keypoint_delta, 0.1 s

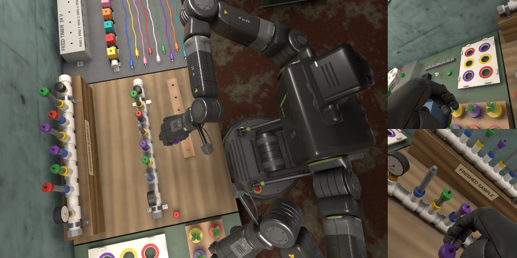R -59 857 208, 0 100 0, -98 0 -19, 18, tips 15 30 124, 24 64 125, 6 63 125, -10 40 58, -21 40 53. L 87 732 -93, 0 100 1, 75 0 66, 40, tips 15 -19 124, 24 -74 125, 6 -75 126, -10 -40 66, -21 -39 59. Base. Camera 991, 0 96 28, 100 0 0

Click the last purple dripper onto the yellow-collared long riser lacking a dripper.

R449470519485501497515500503t501517495i499493498m500492497r499501499l500500499 L500500501503499502496499496t500500500i500500500m500500500r500500500l500500500 B500500500
